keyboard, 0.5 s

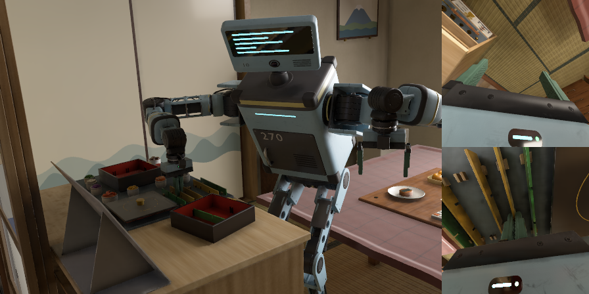R -193 583 1544, 0 100 1, -82 1 -57, 3. L 440 425 1198, 0 100 -1, 93 0 -36, 110. Base. Camera 613, -2 26 97, 100 6 0

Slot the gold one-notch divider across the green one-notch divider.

R> r15 x3
